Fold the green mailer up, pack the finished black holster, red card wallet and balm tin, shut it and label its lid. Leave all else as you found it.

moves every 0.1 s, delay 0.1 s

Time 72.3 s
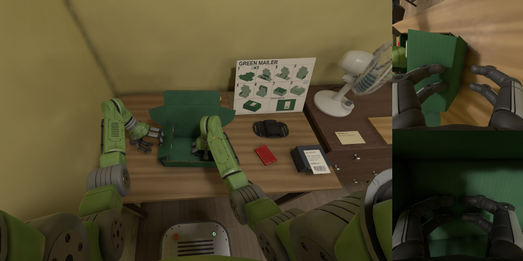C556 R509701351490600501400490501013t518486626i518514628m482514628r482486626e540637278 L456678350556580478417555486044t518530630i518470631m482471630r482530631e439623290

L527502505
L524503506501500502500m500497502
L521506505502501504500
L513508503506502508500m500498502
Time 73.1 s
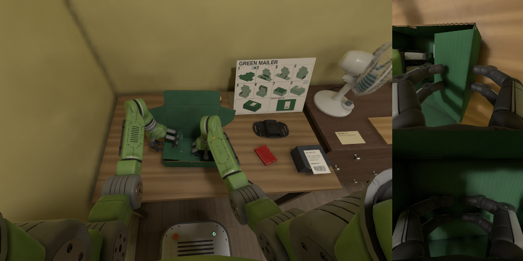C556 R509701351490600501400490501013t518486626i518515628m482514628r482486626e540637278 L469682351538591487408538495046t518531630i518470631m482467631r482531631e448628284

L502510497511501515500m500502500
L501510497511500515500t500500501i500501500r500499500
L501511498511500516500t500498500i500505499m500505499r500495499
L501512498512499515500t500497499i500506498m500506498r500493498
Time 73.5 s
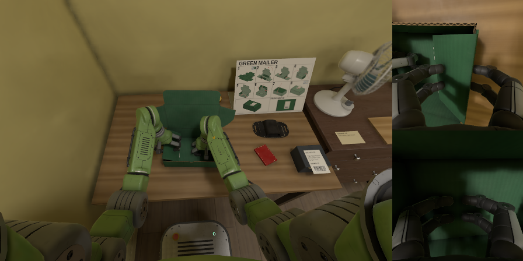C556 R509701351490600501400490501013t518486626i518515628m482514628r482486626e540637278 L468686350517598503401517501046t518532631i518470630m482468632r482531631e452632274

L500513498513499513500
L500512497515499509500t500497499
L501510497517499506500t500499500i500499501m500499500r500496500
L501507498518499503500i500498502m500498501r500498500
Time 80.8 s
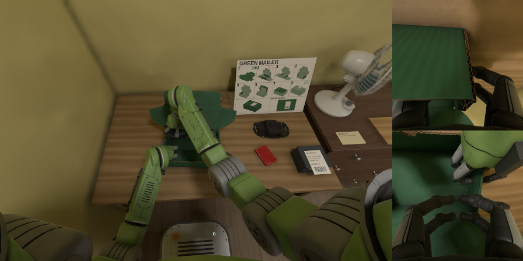C556 R476671360486599499401486502005t518489631i518510631m482510631r482490631e525623293 L464691349497584554400497499010t518514628i518488630m482488627r482513629e450640239

R474509507t500504500i500495500m500495500r500505500 Li500503499r500498499
R488512503t500504500r500505500 Li500503498m500502499
R497513501t500502500i500499500m500499500r500501500 Lt500497499i500504498r500497499
R501512500t500502498i500496497m500496497r500504497
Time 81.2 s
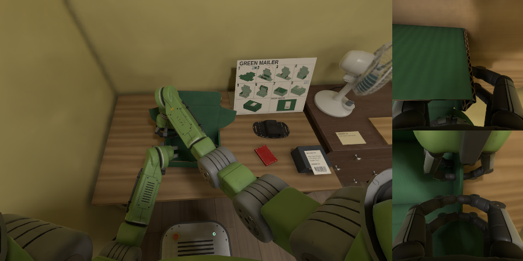C556 R467676363487599500401487502000t519493631i518506632m482507631r482493631e517618298 L464691349497584554400497499010t518514628i518488630m482488627r482513629e450640239

R502509499t500502498i500495497m500495497r500504497
R501508499 Li500505498m500503499
R502510499 Lt500497498r500497498
R503513498 Li500505497
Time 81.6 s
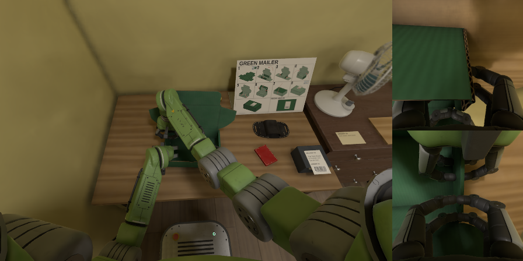C556 R466679364486599500401486501000t518493630i518505629m482505629r482493630e517619299 L464691349497584554400497499009t518513628i518488630m482489627r482513629e449640240

R503517499i500497500m500497500 Lm500503498r500496498
R503520499t500502499
R504523498i500498501m500498501r500504499
R504525498t500502500
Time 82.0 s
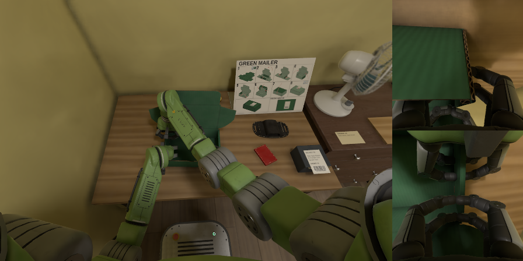C556 R466680365484599501401484501000t518492630i518504628m482504628r482493630e517619300 L464691350497584554400497499006t518513628i518491628m482490626r482513629e449640242

R504527498t500501500i500499501m500499501r500504499 Lt501497497m500501499
R504527498i500499502 Li500502499r500495497
Rr500504499
Lt500497497
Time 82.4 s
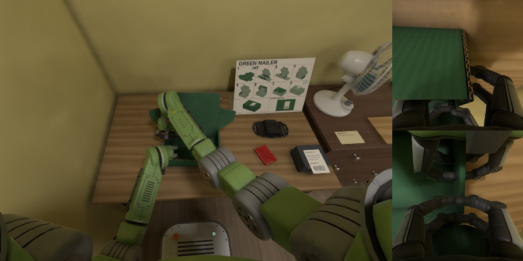C556 R465681366484599502401484501000t518491629i518503624m482504625r482492631e517619301 L464691351497584554400497499006t518513628i518490629m482490626r482512629e449640242

Li500502499r500495496
hold
hold
R504505498t500502500i500501506m500501505r500504498 Lt500503498i500496499m500496500r500500497
R503487498t500496501i500508507m500507507r500498499 L501500501t500505500i500491500m500492502r500503499
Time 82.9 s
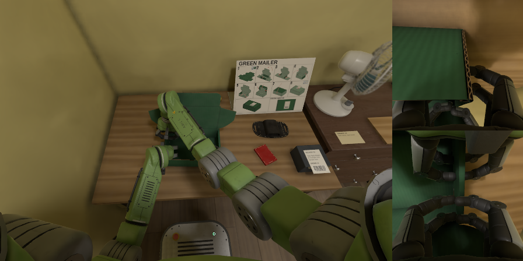C556 R465681365484599502401484501000t518491630i518503624m482504624r482491631e517619301 L464691351497584554400497499006t518512627i518490629m482490626r482512628e449640242

R501482499t500490502i500515505m500514505r500490499 L501498500t500507502i500489501m500489503r500506500
R500481499t500489500i500516502m500515502r500488500 L501494498t500505504i500492502m500493504r500507502
R501486496t500492500r500490500 L502493496i500496502r500505503
R501487497t500497499i500505500m500505500 L502493496t500501502i500499501r500503503
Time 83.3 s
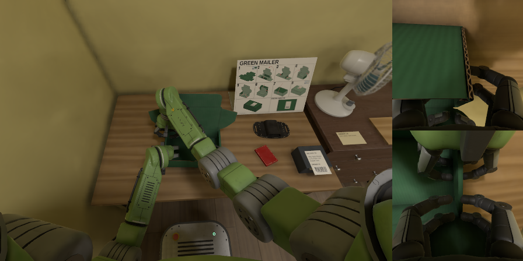C556 R467675363486599500401486502017t518483631i518515631m482515631r482485630e517618297 L464690348497584554400497499022t518519628i518481629m482480629r482517627e450640238

Ri500501500r500498500
hold
hold
hold
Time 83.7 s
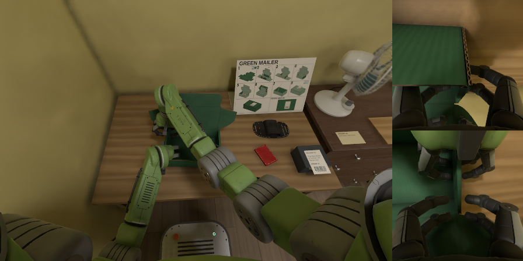C556 R466672363486599500401486501025t518479630i518520631m482520631r482480631e517618299 L464689349497584554400497499025t518520630i518479630m482479630r482520630e449640240

R522495492500500499500 L501487498492500501500
R544491485500500497500 L502475497484500501500
R554491482500500496500 L503469498481500500500
R554491482500500496500 L503471498480500500500
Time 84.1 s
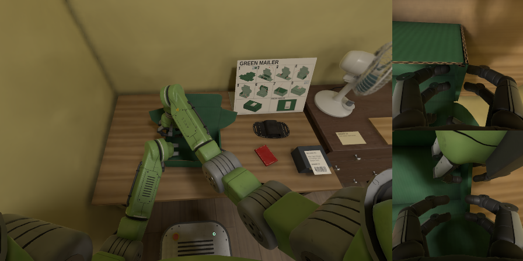C556 R475671360488599500401488502025t518479630i518520631m482520631r482480631e522622294 L465684348496589545400496499025t518520630i518479630m482480630r482520630e451639245

R553493481499500496500 L501472498480500500500
R551495481499500496500 L499474497479500499500
R551498479499500495500 L497474498480500498500m500501500
R551498479499500495500 L497478497481500498500
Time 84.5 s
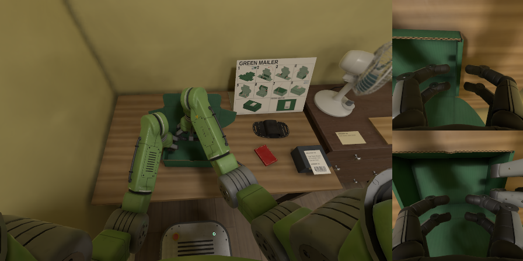C556 R497668353492600501400492502025t518479630i518521631m482520631r482480631e532627285 L464673346497598518400497501025t518520630i518479630m482479630r482520630e453633262

R552499478499500495500e511502488 L499485498488500498500e501478523
R548500479499500495500
R530501486 L500499498
R512501493
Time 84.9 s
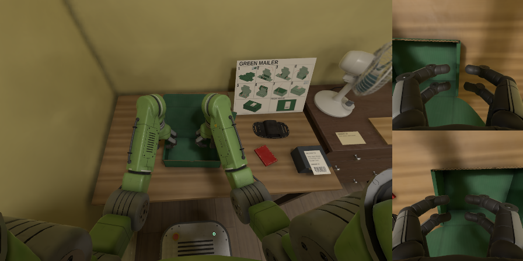C556 R518667344498600500400498502025t518479630i518520631m482520631r482480631e541630275 L464668345500600500400500501025t518520630i518479630m482480630r482520630e454625271

hold
hold
hold
L500500499
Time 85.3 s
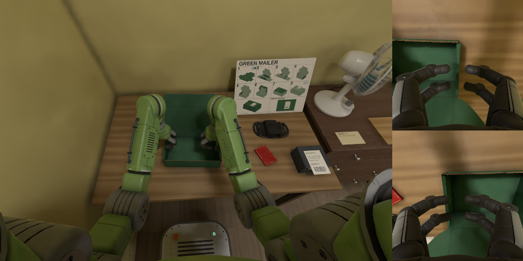C556 R521668343500600500400500502025t518479630i518520631m482520631r482480631e542630273 L464668345500600500400500501025t518520630i518479630m482480630r482520630e454625271

Lt500502503i500499503m500498503r500502503
Lt500513511i500487511m500487511r500513511
Lt500533517i500468517m500467517r500533517
Lt500544513i500459514m500458514r500542514
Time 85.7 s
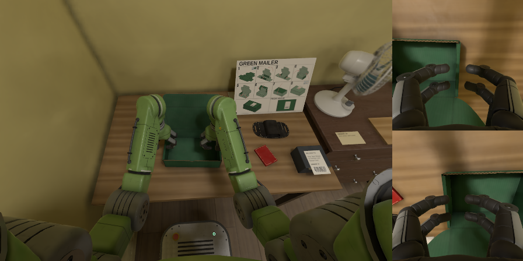C556 R521668343500600500400500502025t518479630i518520631m482520631r482480631e542630273 L464668345500600500400500501031t518523635i518476634m482477635r482523635e454625271

Lt500540505i500464506m500463506r500537506
Li500477500m500476499r500524499
Lt500510498i500487498m500488498r500513498
hold
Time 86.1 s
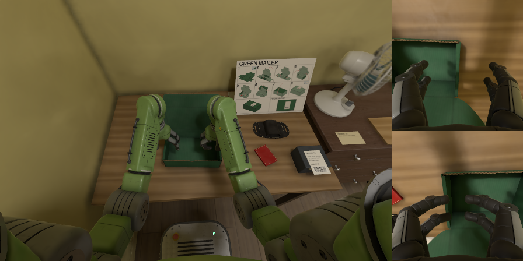C556 R521668343500600500400500502025t518479630i518520631m482520631r482480631e542630273 L464668345500600500400500501123t518571648i518433648m482432648r482568648e454625271

hold
Rt500498502i500502502m500502502r500498502
Rt500489510i500513511m500513511r500487511 Lm500499500
Rt500470517i500533517m500533517r500467517
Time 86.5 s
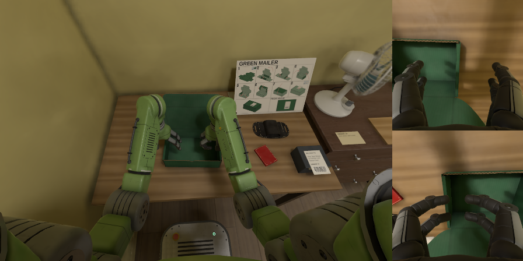C556 R521668343500600500400500502025t518479631i518520631m482520631r482479631e542630273 L464668345500600500400500501126t518574646i518427647m482427647r482574647e454625271

Rt500459514i500542514m500542514r500458514
Rt500463507i500536506m500536506r500464506
Rt500477500i500524499m500524499r500477499
Rt500487498i500513498m500513498r500487498
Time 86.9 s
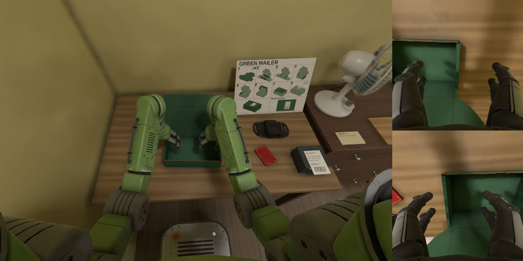C556 R521668343500600500400500502107t519439649i518561649m482561649r482439649e542630273 L464668345500600500400500501126t518574646i518426647m482426647r482574647e454625271

hold
Rt500497499
hold
R512500504t500509500i500494500m500494500r500506500 L491499496
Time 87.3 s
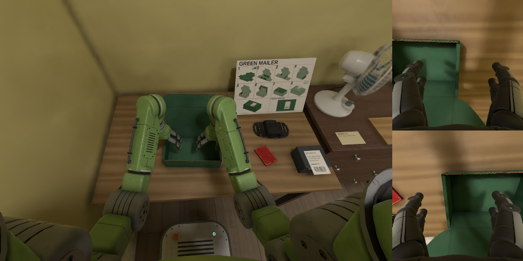C556 R521668343500600500400500502126t519426647i518574647m482574647r482426646e542630273 L464668345500600500400500501126t518574646i518426647m482426647r482574647e454625271

R532501513t500513500i500488500m500488500r500512500e508495506 L473499490e497501497
R547501519t500512500i500488500m500489500r500512500 L461499485
R551501521t500503501i500498501m500498501r500503501 L457500484
R552501521t500508502i500485503m500485503r500516503 L456500484
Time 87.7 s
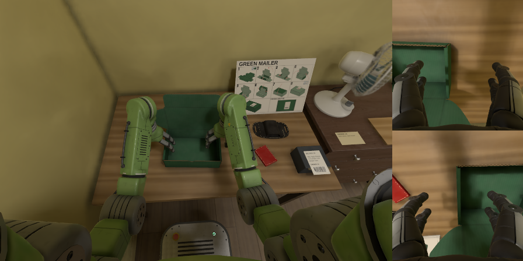C556 R533669348499600499400499502110t519438647i518563647m482564647r482437647e545629276 L454668342500600500400500501126t518574646i518426647m482426647r482574647e451627267

R552501521501500499500t500498500i500497500m500497500r500503500 L457500485
R552501521t500499499i500499499m500500499r500501499 L457500485499499501500
R552502521t500497498i500504498m500505498r500496498 L457499485
R552502522t500512501i500485501m500485501r500515501 L466500487e494495494
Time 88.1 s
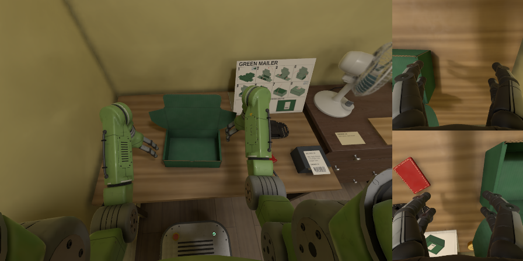C556 R555670357499600500400499502103t519439648i518558648m482558648r482443648e551628283 L436668336500600500400500501126t518574646i518426647m482426647r482574647e447627262

R552501522t500501499i500500499m500501499r500499499 L484499493
R551501521i500503499m500502499
R552502521t500495499 L501500499
R551502522t500498500
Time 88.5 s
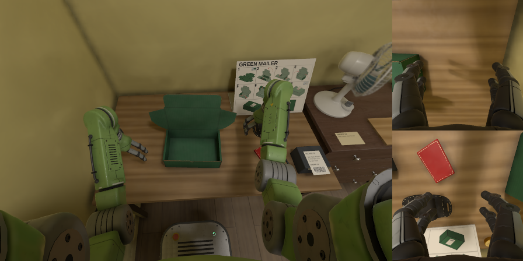C556 R577671367499600500400499502098t519442647i518556647m482557648r482444647e560624293 L427669332500600500400500501126t518574646i518426647m482426647r482574647e446626260

R551502522
R539501516
R519499507
L499499499
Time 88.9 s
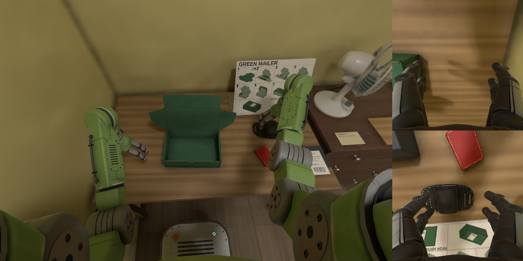C556 R597673375499600500400499502104t519440647i518559647m482560647r482440646e570616303 L427669332499600499400499501126t518574646i518426647m482426647r482574647e446626260

hold
hold
R499499500
B501499500
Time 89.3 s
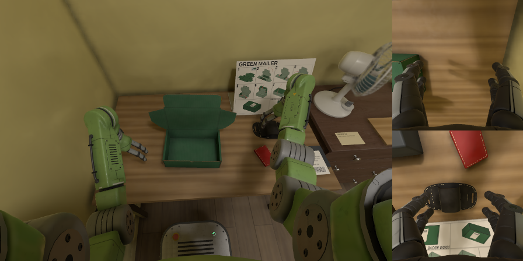C556 R599672376500600500400500502104t519440647i518560647m482560647r482440646e570616304 L427669332499600499400499501126t518574646i518426647m482426647r482574647e446626260

B508496499
B518490498
B526485498
B525485498
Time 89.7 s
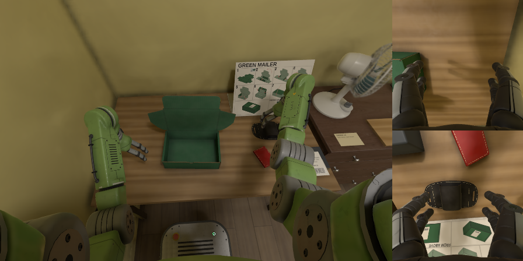C556 R599671377500600501400500502104t519440647i518560647m482560647r482440646e571616306 L427668334500600500400500501126t518574646i518426647m482426647r482574647e447626263

B516491499
hold
hold
hold
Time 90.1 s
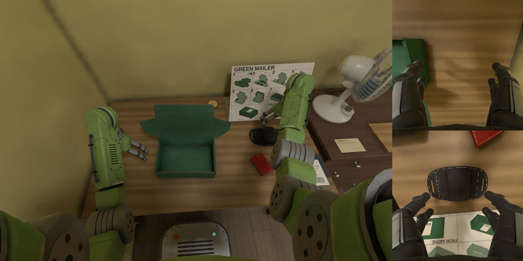C557 R597674374499600499400499502104t519440647i518560647m482560647r482440646e568615300 L426669330499600498400499501126t518574646i518426647m482426647r482574647e444625256

hold
hold
hold
hold
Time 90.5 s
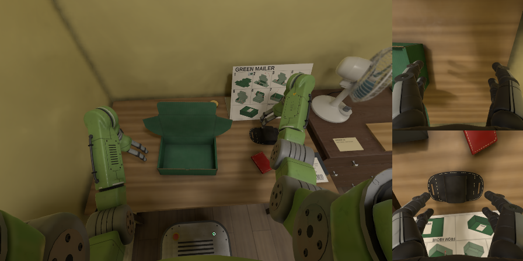C556 R599672377500600501400500502104t519440647i518560647m482560647r482440646e571616306 L427668333500600500400500501126t518574646i518426647m482426647r482574647e447626262

hold
hold
R498495493
R497495493
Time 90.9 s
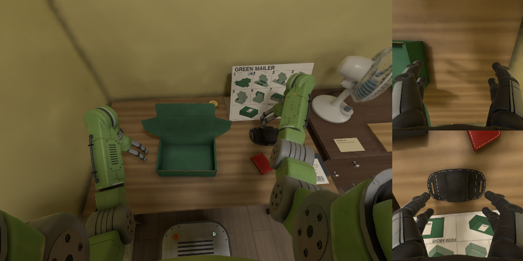C556 R598673375500600500400500502104t519440647i518560647m482560647r482440646e570616303 L427669332499600499400499501126t518574646i518426647m482426647r482574647e445626259

hold
hold
hold
hold
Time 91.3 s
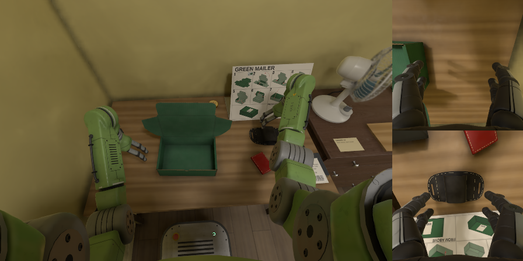C556 R598672375500600500400500502104t519440647i518560647m482560647r482440646e570616303 L427669333499600499400499501126t518574646i518426647m482426647r482574647e446626261

hold
hold
R499498497
R499498497
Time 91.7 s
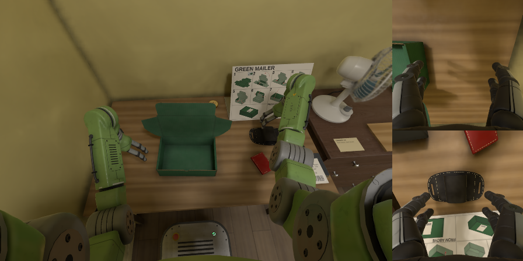C556 R598672375500600500400500502104t519440647i518560647m482560647r482440646e570616303 L427669332499600499400499501126t518574646i518426647m482426647r482574647e446626260

L500500500
hold
hold
hold
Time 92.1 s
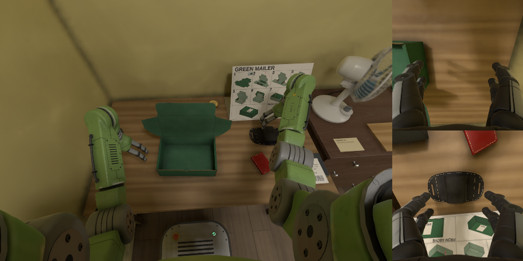C556 R598671374500600500400500502104t519440647i518560647m482560647r482440646e570617302 L427669333499600499400499501126t518574646i518426647m482426647r482574647e446626260

R502519500500502500500t500506500i500495500m500496500r500505500
R503538501500503500500
R503543501500503500500m500496500r500506500
R502537501t500502500i500495500m500496500r500506500
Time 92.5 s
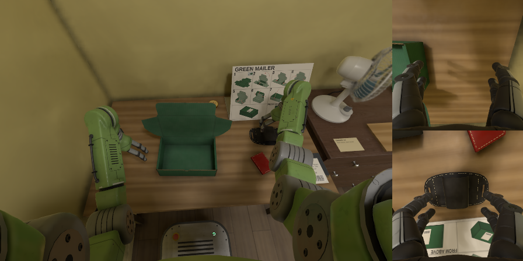C556 R599682375500600500400500505095t519445647i518556647m482557647r482444646e570618303 L427669333499600500400499501126t518574646i518426647m482426647r482574647e446626261

R500532500501501500500i500495500m500496500r500506500
R499525499t500502500i500495500m500496500r500506500
R499514499t500503500i500495500m500496500r500506500
Rt500503500i500495500m500496500r500506500
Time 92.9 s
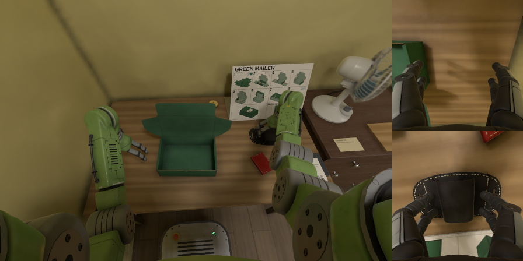C556 R599695375500600500400500506088t519447647i518550647m482552647r482451646e571618304 L427669332499600499400499501126t518574646i518426647m482426647r482574647e446626260

Rt500504500i500495500m500495500r500505500
Rt500504500i500495500m500495500r500505500
Rt500504500i500495500m500495500r500505500
Rt500504500i500495500m500495500r500505500
